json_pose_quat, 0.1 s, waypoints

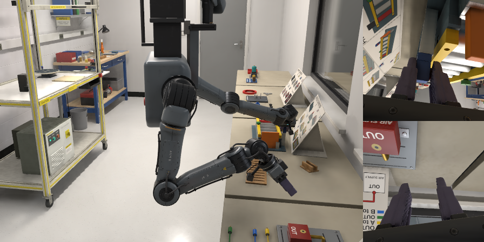R 451 -283 1000, 63 -9 -77, -4 99 -15, 40. L 689 523 954, 14 70 -70, -98 19 0, 23. Base. Camera 6 -1446 1657, 3 95 -31, 100 -3 0
{"right": {"position": [0.451, -0.283, 1.000], "rotation": [0.333, -0.044, 0.940, -0.065], "gripper": 0.040}, "left": {"position": [0.689, 0.523, 0.954], "rotation": [0.299, -0.585, 0.713, 0.245], "gripper": 0.023}, "base": [0.000, 0.000, 0.000]}

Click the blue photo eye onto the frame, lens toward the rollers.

{"right": {"position": [0.451, -0.284, 1.001], "rotation": [0.330, -0.038, 0.941, -0.065]}, "left": {"position": [0.689, 0.522, 0.953], "rotation": [0.296, -0.583, 0.717, 0.243], "gripper": 0.000}}
